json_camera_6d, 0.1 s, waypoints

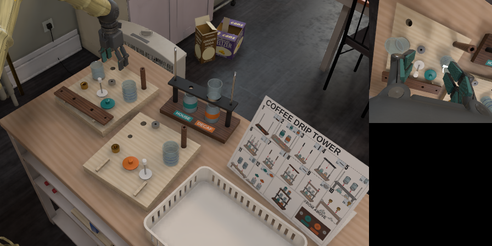R -282 -252 1624, -1 67 74, 83 42 -37, 77. Base. Camera 2089, 2 -67 -75
{"arm": {"position": [-0.282, -0.252, 1.624], "rotation": [0.561, -0.611, 0.558, 0.828, 0.419, -0.372], "gripper": 0.077}, "base": [0.000, 0.000, 0.000]}

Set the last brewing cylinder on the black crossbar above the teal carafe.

{"arm": {"position": [-0.364, -0.275, 1.679], "rotation": [0.537, -0.623, 0.569, 0.843, 0.409, -0.348], "gripper": 0.077}, "base": [0.000, 0.000, 0.000]}
